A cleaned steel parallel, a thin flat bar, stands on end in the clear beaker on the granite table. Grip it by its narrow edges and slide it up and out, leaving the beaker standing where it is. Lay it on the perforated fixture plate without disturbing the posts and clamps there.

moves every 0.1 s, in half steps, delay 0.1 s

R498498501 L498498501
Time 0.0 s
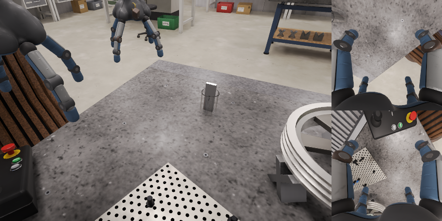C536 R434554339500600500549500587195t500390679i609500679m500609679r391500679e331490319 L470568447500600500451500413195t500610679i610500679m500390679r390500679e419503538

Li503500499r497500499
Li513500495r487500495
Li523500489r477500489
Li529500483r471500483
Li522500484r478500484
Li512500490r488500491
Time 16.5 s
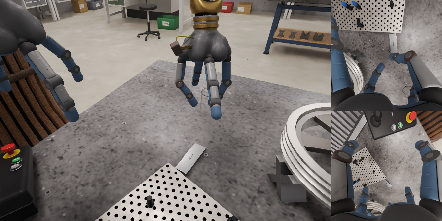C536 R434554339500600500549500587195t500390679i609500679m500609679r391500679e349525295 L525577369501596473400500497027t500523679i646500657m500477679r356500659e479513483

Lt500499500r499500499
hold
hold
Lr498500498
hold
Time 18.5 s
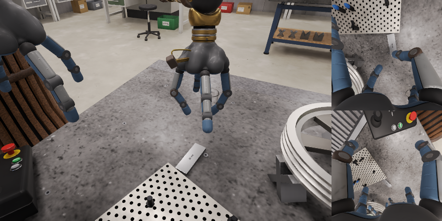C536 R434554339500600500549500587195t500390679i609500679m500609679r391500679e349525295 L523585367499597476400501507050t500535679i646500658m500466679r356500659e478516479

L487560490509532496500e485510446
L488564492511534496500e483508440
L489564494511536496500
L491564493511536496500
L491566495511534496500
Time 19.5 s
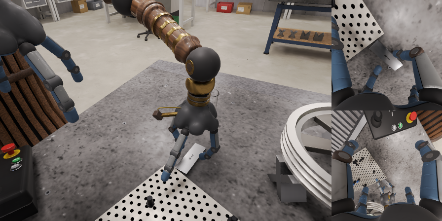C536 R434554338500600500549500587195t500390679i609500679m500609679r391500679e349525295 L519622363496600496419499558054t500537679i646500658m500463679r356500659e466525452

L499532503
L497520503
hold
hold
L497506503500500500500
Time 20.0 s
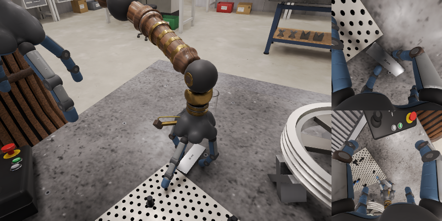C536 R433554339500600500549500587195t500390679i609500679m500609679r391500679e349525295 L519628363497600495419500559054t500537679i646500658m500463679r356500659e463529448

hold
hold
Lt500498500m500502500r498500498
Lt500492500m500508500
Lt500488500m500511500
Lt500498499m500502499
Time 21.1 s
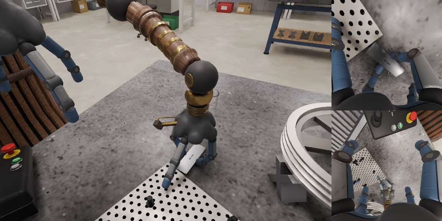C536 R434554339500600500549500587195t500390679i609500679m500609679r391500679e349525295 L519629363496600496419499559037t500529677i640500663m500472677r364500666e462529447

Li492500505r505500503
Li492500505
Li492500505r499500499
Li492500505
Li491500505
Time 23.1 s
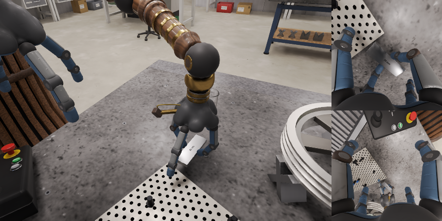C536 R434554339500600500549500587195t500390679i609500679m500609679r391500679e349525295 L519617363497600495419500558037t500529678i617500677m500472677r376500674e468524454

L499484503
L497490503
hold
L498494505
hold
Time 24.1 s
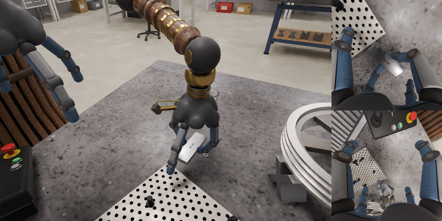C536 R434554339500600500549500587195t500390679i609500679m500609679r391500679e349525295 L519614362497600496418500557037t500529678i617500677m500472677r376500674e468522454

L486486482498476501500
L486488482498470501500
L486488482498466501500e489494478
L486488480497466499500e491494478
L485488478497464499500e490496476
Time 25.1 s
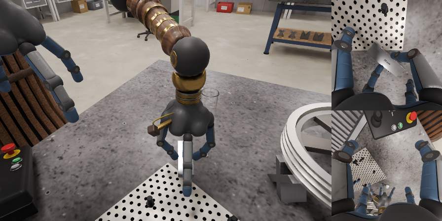C536 R434554339500600500549500587195t500390679i609500679m500609679r391500679e349525295 L513611349500600491400500501037t500529678i617500677m500472677r376500674e465521447

L485492478497466499500
L486494480497466499500
L485496478496464500500
L484500476496464500500
L485506478497464499500
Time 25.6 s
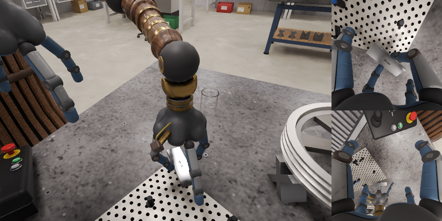C536 R434554339500600500549500587195t500390679i609500679m500609679r391500679e349525295 L509611342504599490405500467037t500529678i617500677m499472677r376500674e462522443

L484512476497466499500
L485528478499478498500
L488540486499492498500
L491540495
L498532501t500489495i499500500m502514494
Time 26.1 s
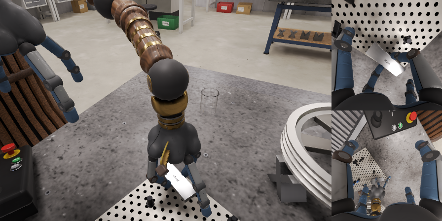C536 R434554338500600500549500587195t500390679i609500679m500609679r391500679e349525295 L506619335507599490416500445037t500529678i617500677m499472677r377500674e455524434

L497522503
L498512505
Li499500500m500516492
L498496505500500500500
hold
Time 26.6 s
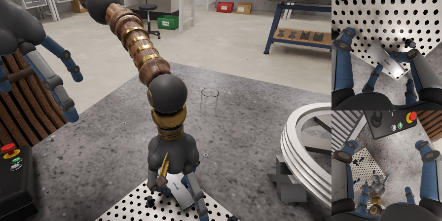C536 R434554339500600500549500587195t500390679i609500679m500609679r391500679e349525295 L506625335507599490416500446037t500528678i616500677m501472678r377500674e451527431

hold
L496500506t500492497m500512495r495500497
Lt500497499m500504499r498500499
L498500505500498500500t500501500m500499500r499500500
L498500505t500502500m500499500r501500501
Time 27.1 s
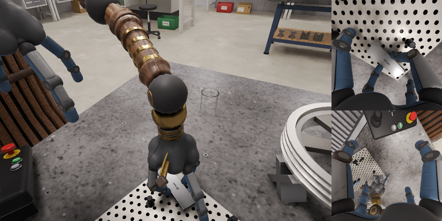C536 R434554339500600500549500587195t500390679i609500679m500609679r391500679e349525295 L506625335507599490416500446037t500528678i615500677m501471678r375500674e451527430

Lt500502500m500498500
Lt500502500m500497500
Lt500505500i506500497m500495500r496500498
Lt500505500m500494500
Lt500505501
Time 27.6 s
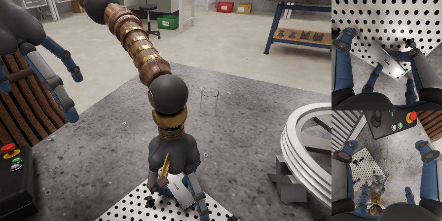C536 R434554339500600500549500587195t500390679i609500679m500609679r391500679e349525295 L506625335506599490416500445042t500531678i616500677m501469678r377500675e450526429

Lt500504501m500496501
L495496504m500497501
L495480504t500501500i525500484m499501500r482500486
L496460506t500495499i520500488m499507498r487500490e517482510
L499436507t500490496i506500496m500514494r495500496e529472519
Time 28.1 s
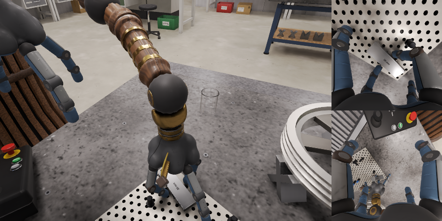C536 R434554338500600500549500587195t500390679i609500679m500609679r391500679e349525295 L505624335506599490416500445052t500536678i627500671m500464678r369500669e451526430

L498420505t500502501i507500494m500498501r493500494e526468517
L497414503i506500495m500493503e520466513
L497416503i508500493e515464505
L497432503i505500495
L497452503
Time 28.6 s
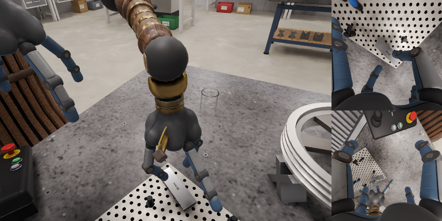C536 R434554339500600500549500587195t500390679i609500679m500609679r391500679e349525295 L506604335507599490417500445050t500535678i642500661m500466678r355500659e461518438

L499474503
hold
hold
hold
L498498505
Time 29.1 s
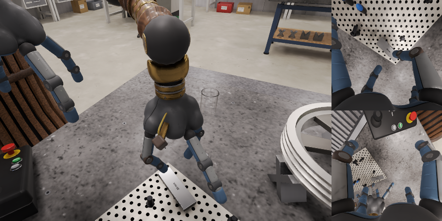C536 R434554339500600500549500587195t500390679i609500679m500609679r391500679e349525295 L505598335507599490416500445052t500536679i646500657m500465679r355500658e462515439

hold
hold
hold
hold
hold
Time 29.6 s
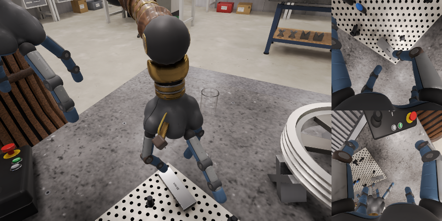C536 R434554339500600500549500587195t500390679i609500679m500609679r391500679e349525295 L505598335507599490416500445052t500536679i646500657m500465679r355500658e462515439

hold
hold
hold
hold
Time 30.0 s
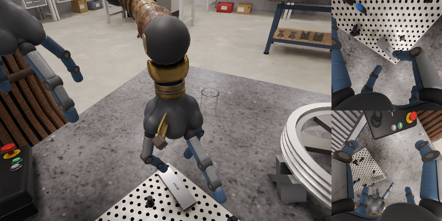C536 R434554339500600500549500587195t500390679i609500679m500609679r391500679e349525295 L505598335507599490416500445052t500536679i646500657m500465679r355500658e462515439

hold
hold
hold
hold
hold
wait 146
done
